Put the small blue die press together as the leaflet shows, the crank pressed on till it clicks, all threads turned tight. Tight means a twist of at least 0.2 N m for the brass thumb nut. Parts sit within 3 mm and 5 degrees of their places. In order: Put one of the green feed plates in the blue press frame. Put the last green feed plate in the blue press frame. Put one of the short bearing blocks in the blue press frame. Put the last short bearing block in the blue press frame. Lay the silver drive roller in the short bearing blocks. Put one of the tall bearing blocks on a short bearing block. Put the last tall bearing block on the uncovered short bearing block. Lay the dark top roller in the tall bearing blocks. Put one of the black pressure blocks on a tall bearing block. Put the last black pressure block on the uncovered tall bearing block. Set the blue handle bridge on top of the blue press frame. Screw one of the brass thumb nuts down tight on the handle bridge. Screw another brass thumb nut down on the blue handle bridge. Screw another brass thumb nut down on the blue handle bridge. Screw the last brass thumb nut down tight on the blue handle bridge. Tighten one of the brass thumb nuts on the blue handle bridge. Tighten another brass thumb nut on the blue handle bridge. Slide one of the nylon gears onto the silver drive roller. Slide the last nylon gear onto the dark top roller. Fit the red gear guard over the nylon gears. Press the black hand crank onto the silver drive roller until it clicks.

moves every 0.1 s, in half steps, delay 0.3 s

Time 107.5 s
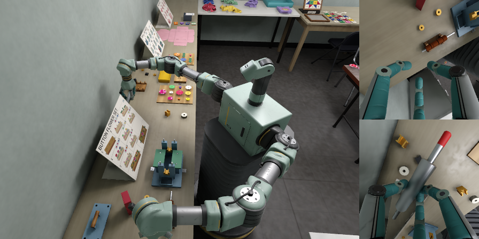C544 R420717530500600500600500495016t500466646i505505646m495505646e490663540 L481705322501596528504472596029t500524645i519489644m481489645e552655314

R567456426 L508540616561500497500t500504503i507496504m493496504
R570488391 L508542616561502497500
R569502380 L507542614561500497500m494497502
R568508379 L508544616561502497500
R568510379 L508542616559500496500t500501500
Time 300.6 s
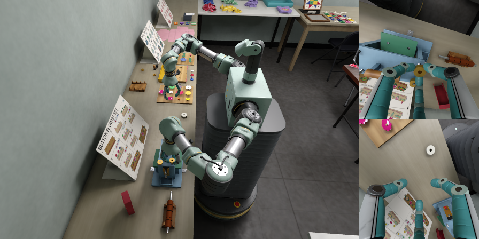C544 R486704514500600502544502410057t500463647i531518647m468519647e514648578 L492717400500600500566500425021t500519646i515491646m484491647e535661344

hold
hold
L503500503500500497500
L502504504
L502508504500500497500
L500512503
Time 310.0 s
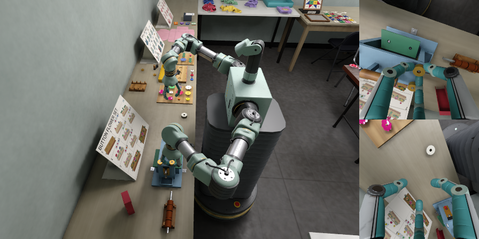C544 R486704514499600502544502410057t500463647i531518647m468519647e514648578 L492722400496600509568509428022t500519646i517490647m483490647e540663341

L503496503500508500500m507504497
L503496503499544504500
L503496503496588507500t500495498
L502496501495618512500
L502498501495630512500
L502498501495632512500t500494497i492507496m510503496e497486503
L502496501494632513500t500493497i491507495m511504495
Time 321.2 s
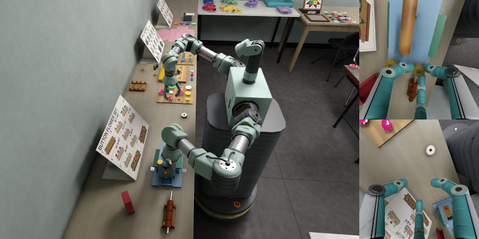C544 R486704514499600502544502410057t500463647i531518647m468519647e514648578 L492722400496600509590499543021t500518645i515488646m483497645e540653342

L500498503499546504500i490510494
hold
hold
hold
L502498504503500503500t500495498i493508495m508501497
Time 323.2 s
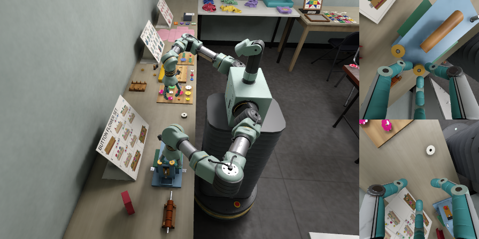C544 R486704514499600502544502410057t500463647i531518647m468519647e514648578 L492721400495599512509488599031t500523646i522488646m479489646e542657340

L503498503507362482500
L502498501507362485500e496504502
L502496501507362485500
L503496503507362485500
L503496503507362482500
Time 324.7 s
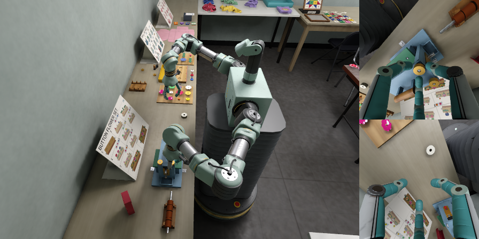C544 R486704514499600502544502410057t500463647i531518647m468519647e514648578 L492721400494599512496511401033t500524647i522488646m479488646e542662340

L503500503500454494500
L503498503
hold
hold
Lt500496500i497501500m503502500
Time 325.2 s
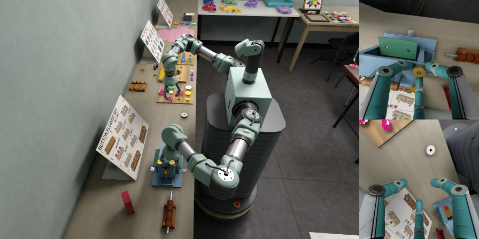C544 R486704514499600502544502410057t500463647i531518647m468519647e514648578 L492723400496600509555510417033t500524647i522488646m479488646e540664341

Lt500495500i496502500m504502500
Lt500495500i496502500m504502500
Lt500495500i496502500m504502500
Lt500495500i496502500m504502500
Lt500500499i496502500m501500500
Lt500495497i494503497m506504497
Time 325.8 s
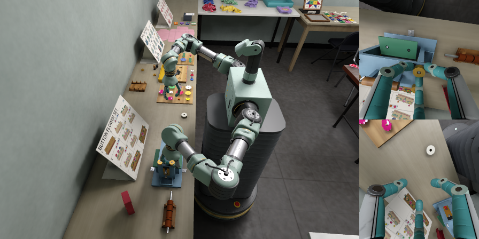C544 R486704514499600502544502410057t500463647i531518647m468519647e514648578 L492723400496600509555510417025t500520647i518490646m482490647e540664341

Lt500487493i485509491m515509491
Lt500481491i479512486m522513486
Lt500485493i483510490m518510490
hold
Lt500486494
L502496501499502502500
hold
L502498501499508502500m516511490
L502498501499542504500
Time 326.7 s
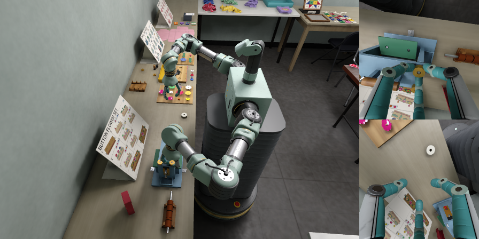C544 R486704514499600502544502410057t500463647i531518647m468519647e514648578 L492723400496600509555509417020t500518646i515491646m485490646e540664341

L502498501496582507500e499486502
L502498501496610510500
L502496501495620512500t500484492i484515489m521510488
L499496502495624512500t500482491i484519487m525509486
L499496502495624512500t500480489i483521485m527509484
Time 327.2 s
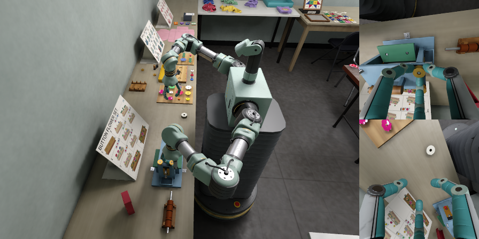C544 R486704514499600502544502410057t500463647i531518647m468519647e514648578 L492723400496600508527509404020t500518646i513488646m483493646e540663341

L499496502495626512500i484522486m528508484
L500496503495626512500t500480490i485523486e499486502
L500496503495626512500m528508484
L499496504495626512500i487524487m529507484
L496494510497628513500i488517489m534503482
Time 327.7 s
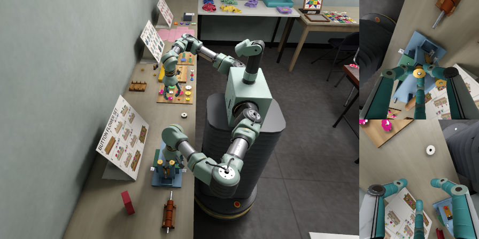C544 R486704514499600502544502410057t500463647i531518647m468519647e514648578 L492723399496600509431504427020t500518646i510487645m481494646e540661341

L498494517497624513500i484507489m534507483
L508496512496586507500t500486492i481497491m529507484
L517494504499544502500i482493493m523508487
Lt500488493i481494492m518506490
L520498496t500489494i484498494m520504489
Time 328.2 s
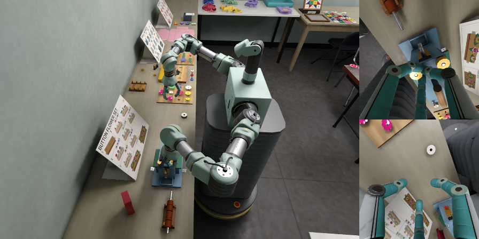C544 R485705514500600502544502410057t500463647i531518647m468519647e514648578 L489723400495599509400495502008t500509643i509507639m485499644e539659341

Li484498493m521503489
Lt500488493m521503488
L518500494500498497500t500487493i483498492m521503488
L518500494t500486493
Li484499492m520505488
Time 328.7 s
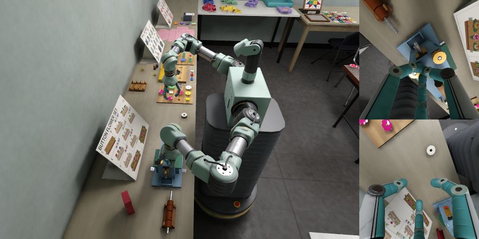C544 R486704514500600502544502410057t500463647i531518647m468519647e514648578 L490723401495599509401494514005t500509643i508508639m489503643e539659342

Lt500494496i490496496m513501493
Lt500508501i504488503m498492500
Lt500518502i516481506m487486503
Lt500518503i519478507m485484503
Li521475509m487483504
Li521472509m493487502
Li511482504m499496501
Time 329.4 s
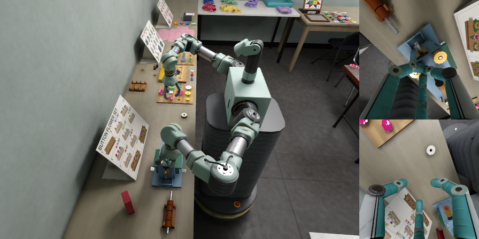C544 R486704514500600502544502410057t500463647i531518647m468519647e514648578 L490722400494599509401493514018t500520645i511507638m481498644e540659341

Li499497500m502500500
Li494504499
Li494506499
Lm501502500
L502494501i498502500
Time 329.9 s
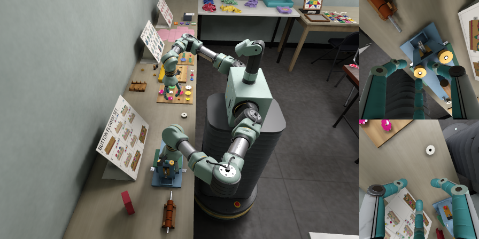C544 R486704514500600502544502410057t500463647i531518647m468519647e514648578 L492723399496600509401495513046t500528647i530480647m474485647e540659341

L502492501503500503500m501503499
L503490500507500504500m501502499
L504490501m501500500
L504492501502502501500m500499500
L503498503496502499500
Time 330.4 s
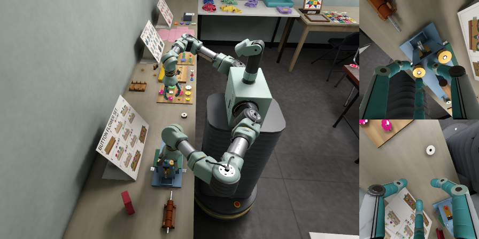C544 R486704514500600502544502410057t500463647i531518647m468519647e514648578 L491722400495599510401494513040t500528647i524485647m476486647e541660341

L500504503494502498500
L500506503494500498500
hold
hold
hold
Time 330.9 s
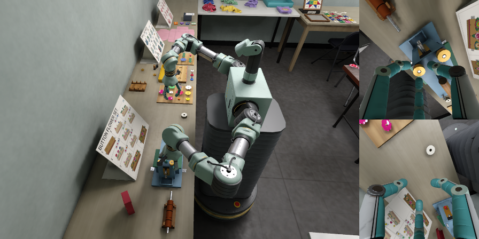C544 R486704514499600502544502410057t500463647i531518647m468519647e514648578 L492722400496599510401494514040t500528647i524486647m476486646e540659341

Lt500496500i496502500m503502500
L503496503t500495500i496503500m504502500
L503494503t500495500i496503500m504502500
Lt500495500i496503500m504502500
Lt500495500i495503500m504502500
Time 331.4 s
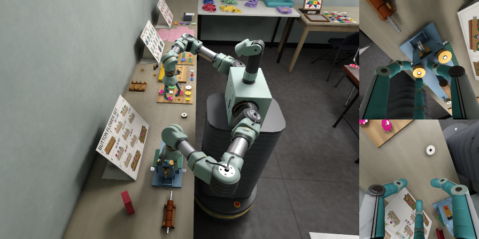C544 R486704514499600502544502410057t500463647i531518647m468519647e514648578 L492723400496600509401495514035t500525647i522487647m478487646e540659341

Lt500495500m504502500
Lt500495500i495503500m504503500
Lt500500499i499500500m504503500
Lt500496498i494503497m505503498
Lt500488494i485509491m514508492
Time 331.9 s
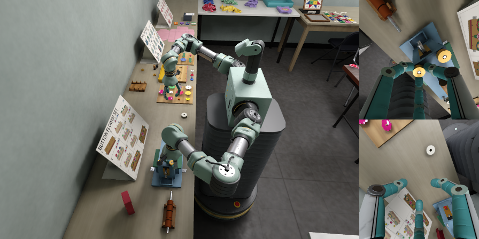C544 R486704514499600502544502410057t500463647i531518647m468519647e514648578 L492722400496600509401495514023t500520647i517490647m483490647e540659341

Lt500481491i477513485m521512486
Lt500485493i481511489m517509490
Lt500485493i480511488m518509490
Lt500483492i477513486m520510488
L502498501500502500500t500482491i475514484m522512486
Lt500481490i474515483m524512485
hold
L503498500502502501500
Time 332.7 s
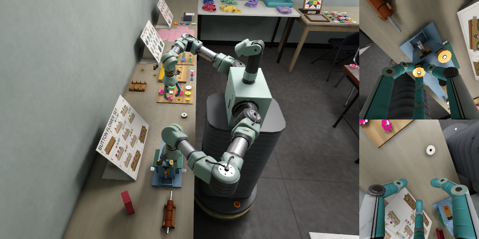C544 R486704514499600502544502410057t500463647i531518647m468519647e514648578 L492723400496600508401495514020t500517646i517491647m484491646e540659341

L503498500502508501500
L503498500499542504500e497494503
L503498500498572506500
L503498503498566506500
L503498503500538503500i478517483m527507484
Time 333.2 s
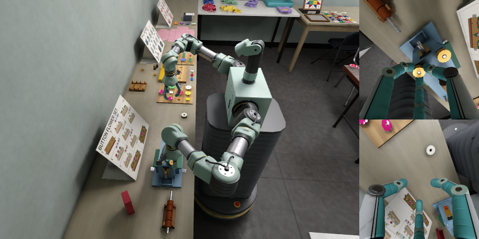C544 R486704514499600502544502410057t500463647i531518647m468519647e514648578 L492723400496600508403494522020t500517646i515490646m483492646e540659341

Li480519484m529505484
Li481521484m529504484
hold
Li482522485m529504484
hold
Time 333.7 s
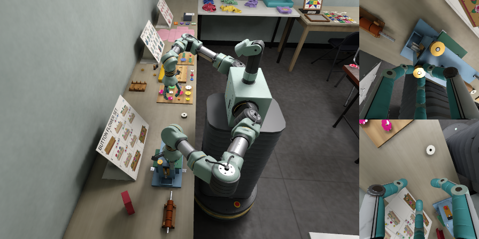C544 R486704514499600502544502410057t500463647i531518647m468519647e514648578 L492723400497600509414492550019t500517646i512488646m482494646e540658341

L503496503499508502500i482523485m529504484
L503496503498544506500
L503496503496576507500
L503496503498570506500i483524484
L503496503499540504500
hold
Li483524484m524509485
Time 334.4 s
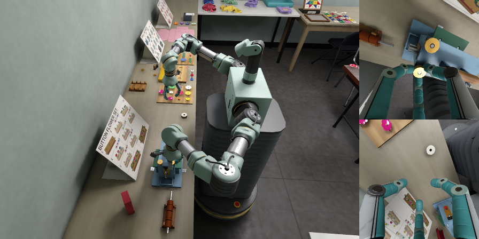C544 R486704514500600502544502410057t500463647i531518647m468519647e514648578 L492723399496600509431491571019t500518646i512488646m485490645e540658341

hold
L502496504500502500500
hold
L502496504499510502500i484524484m523510486
L502496504499544504500e496488505
L502496504496578507500
L502496504498572506500i483525484m522510487
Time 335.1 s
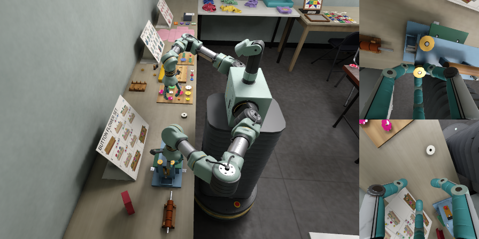C544 R486704514499600502544502410057t500463647i531518647m468519647e514648578 L492723399496600509438491578019t500518646i513490646m486489645e540658341

hold
Li485529483m522508487
hold
hold
L502496504499546504500t499479489i486530483m522507488
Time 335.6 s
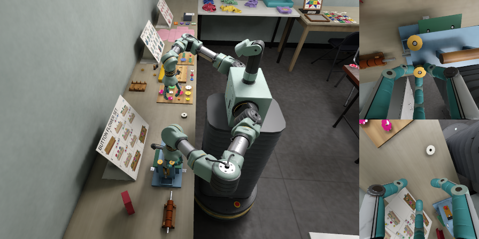C544 R486704514500600502544502410057t500463647i531518647m468519647e514648578 L492723399497600509471491595020t500519646i512487646m485491645e540656342

L502496504498582509500
L502496504498578509500
hold
Lt499479488i488529484m525504487
hold
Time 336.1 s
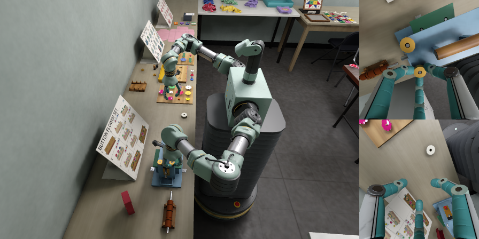C544 R486704514499600502544502410057t500463647i531518647m468519647e514648578 L492723399496600509504492600019t500519647i511488645m483493645e540656342

hold
L505498504499546504500t499478489m526503487
L505498504498582509500t499478489m527503487
L503498503498578509500t499478488m527502486
L503498503498546506500t499478488m529499486
Lt499478489m528499487
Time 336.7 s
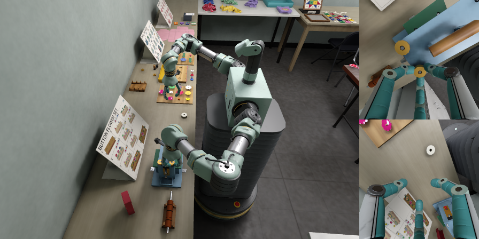C544 R486704514499600502544502410057t500463647i531518647m468519647e514648578 L492723399497600509514492599020t500519646i511488645m483494645e540656342

Lt499478489i488529484
Lt499478488m524505487
L503496503500502500500t499478488
Lt499478489
L505496504500510500500t499478489e497490503
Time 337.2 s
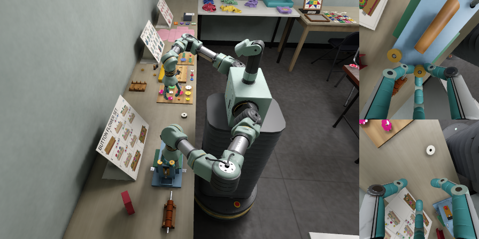C544 R486704514499600502544502410057t500463647i531518647m468519647e514648578 L492723399496600509547494588019t500519646i512488646m486490645e540655342

L505496504499544504500t499478489m523506488
L505496504496578507500t499478488
L505496504496572507500t499478488m523507488
Lt499478488
L503496503499516502500t499478489
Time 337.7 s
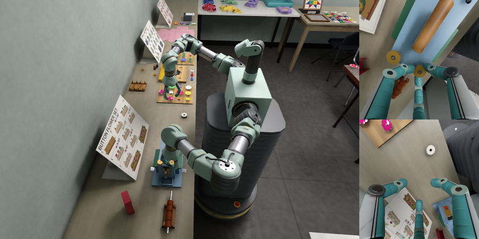C544 R486704514500600502544502410057t500463647i531518647m468519647e514648578 L492723399496600509564495577019t500519646i512489646m486490645e540654342

Lt498478488
Lt498478488
Lt498478488
Lt498478488
L506496502500510503500t498478488
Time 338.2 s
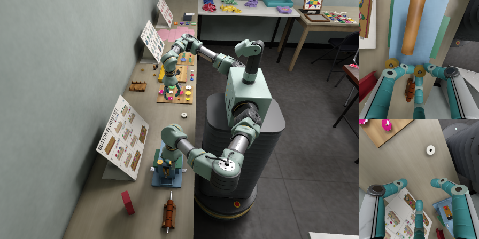C544 R486704514499600502544502410057t500463647i531518647m468519647e514648578 L491723400497600508576497565019t500519646i512488646m485491645e540654342

L506496502499546504500t498478488
L503496503496580507500t498478488
L503498503498574506500t498478488m523507487e494506500
Lt498478488
L504498501t498478488m524506487
Lt498478488m524505487
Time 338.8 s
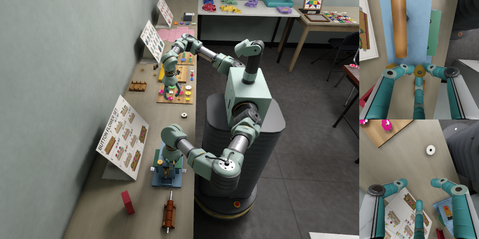C544 R486704514500600502544502410057t500463647i531518647m468519647e514648578 L491723400497600508591500541019t500519646i512488646m485491645e540654342

Lt498477488
Lt498478488i487530483m522504489
Lt498478488m520503490
Lt499483492i486523487m514505493
Lt500494498i495507497m506501498
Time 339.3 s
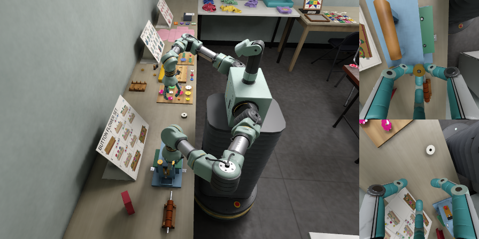C544 R486704514499600502544502410057t500463647i531518647m468519647e514648578 L492723399497600509595500532018t500519646i513487646m487493644e540655342

L503494505t500501500i501500500m500499500
Lt500502500i503500500m499499500
Lt500503500i504500500m499498499
Lt500504500i505500500m498498499
Lt500505500i508500500m496496500
Lt500503500i507501500m494495501
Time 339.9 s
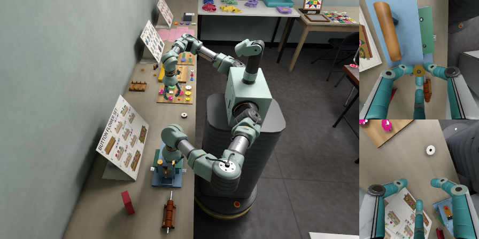C544 R486704514499600502544502410057t500463647i531518647m468519647e514648578 L492723399497600509595501531024t500521647i514484646m484492646e540655342

hold
Li502502500m497498501
Lm499500501
hold
L503496503
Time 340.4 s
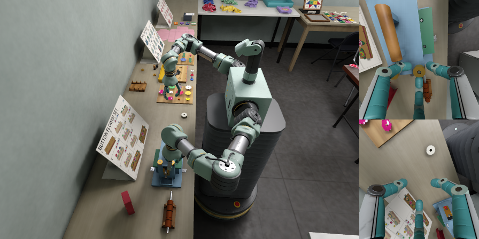C544 R486704514499600502544502410057t500463647i531518647m468519647e514648578 L492723400497600509595501531036t500526647i522486646m478487646e540655342

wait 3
L502494501
L502482501
L502466501
L503452503
L503442503
L503432503
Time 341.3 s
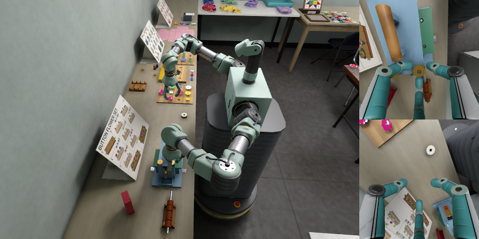C544 R486704514499600502544502410057t500463647i531518647m468519647e514648578 L492721400497600509595501531036t500526647i522487646m477487647e540654342

L503430503
L502442501
L502458501
hold
L503490503
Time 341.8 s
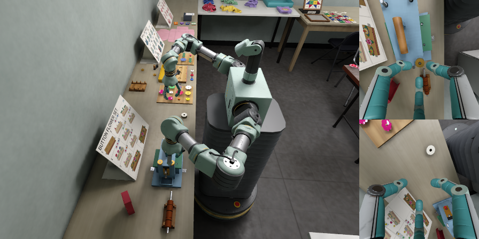C544 R486704514499600502544502410057t500463647i531518647m468519647e514648578 L492708400496600509595501531036t500526647i522487646m477487647e542649343

hold
hold
B499498502
B497493507
L503496503 B495485514
B492477521
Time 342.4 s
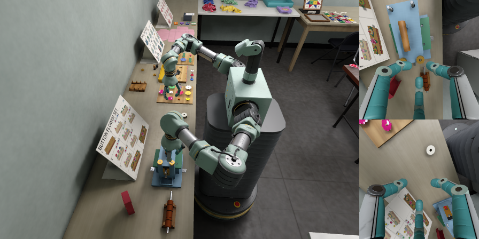C544 R486704514500600502544502410057t500463647i532518647m468519647e514648578 L492705400497600509595501531036t500526647i522487646m477487647e542648343

B488469528
B486462535
B484455542
B482449548
B481444553
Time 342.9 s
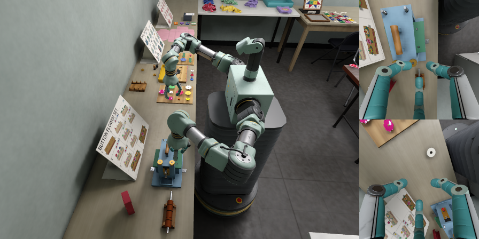C544 R488704516499600502549502413057t500463647i531518647m468519647e512648582 L500705402496600509593500536036t500526647i522487646m477487647e554648349

B480440556
B478436559
B477433562
B477431564
B477431564
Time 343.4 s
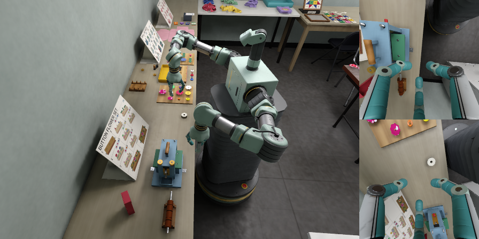C544 R493704524499600502564502423057t500463647i531518647m468519647e504648593 L525704414494600508585501553036t500526647i522487646m477487647e587648371

B477431563
B478433562
B479435560
B480439557
B481443553
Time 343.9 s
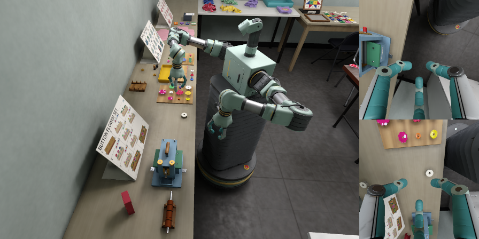C544 R497704536499600502581502442057t500463647i531518647m468519647e489648606 L556704438493600506569501572036t500526647i522487646m477487647e630648416

B482448549
B483454543
B486461537
B489468530
B491476523
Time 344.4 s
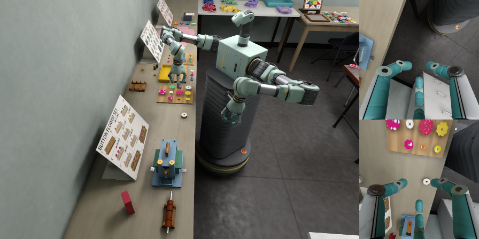C544 R497704545498600501591502458057t500463647i531518647m468519647e479648612 L573704460492600505555501584036t500526647i522487646m477487647e648648447

B493484515
B497491508
hold
hold
hold
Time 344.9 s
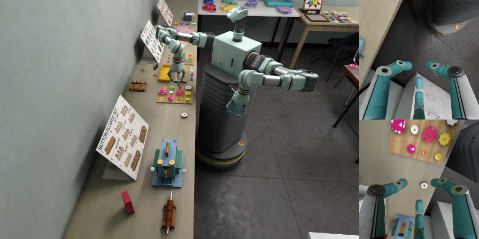C544 R497704551498600501595502467057t500463647i531518647m468519647e472648615 L581704474491600504546501589036t500526647i522487646m477487647e657648469

hold
hold
hold
hold
hold
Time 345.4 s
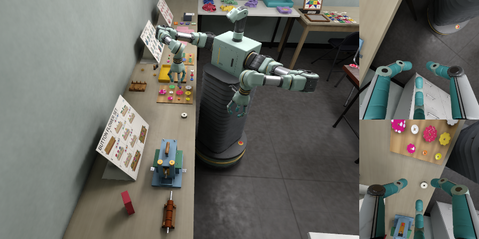C544 R497704550498600501595502468057t500463647i531518647m468519647e472648615 L582705473491600504545500589036t500526647i522487646m477487647e657648469

hold
hold
hold
R495480512t500506500i495497500m504497500
R488468524
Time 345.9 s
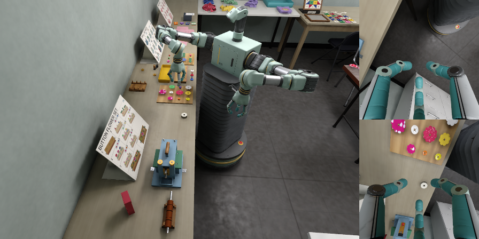C544 R497704550498600501595502468057t500463647i531518647m468519647e472648615 L582705473491600504546501589036t500526647i522487646m477487647e657648469

R470480550500498500500t500506500m504497500
R453506579500496500500t500503500i497498500m504498500
R441526599500494500500t500507498i492495497m508496498
R434532607498494499500t500501500i498499500m503499500
R436534608498494499500
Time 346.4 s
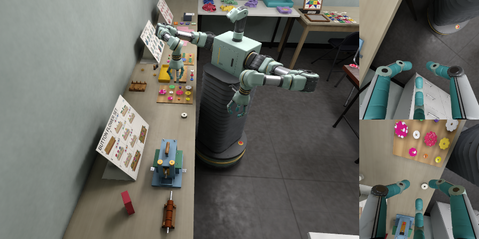C544 R493702557498600501595502469046t500470647i527516647m472516647e471647623 L582705473491600504546501589036t500526647i522487646m477487647e657648469

R436532608500494500500
R437532607500494500500
R435532605500492500500m499500500
R435532605i501500500
R434532607502494501500
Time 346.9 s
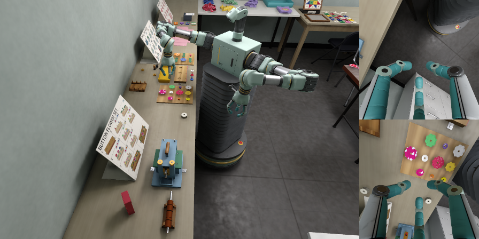C544 R478709581499600500596501473041t500471647i524514647m476514647e470654650 L582704474491600504546501589036t500526647i522487646m477487647e657648469

R437532607502494501500
R437534607500494500500
R435532605500494500500
R435532605500494500500
R435532605502494501500
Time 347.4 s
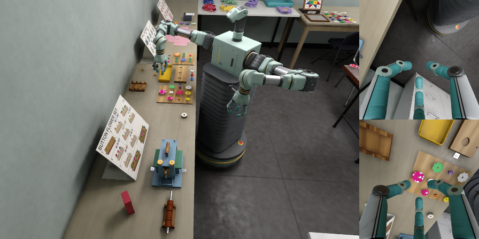C544 R463717604499600500598501478042t500471647i525514647m475514647e476661673 L582704474491600504546501589036t500526647i522487646m477487647e657648469

R438534605502494501500
R437532607502494501500
R437532607500494500500
R435532605500494500500
R437532604500494500500
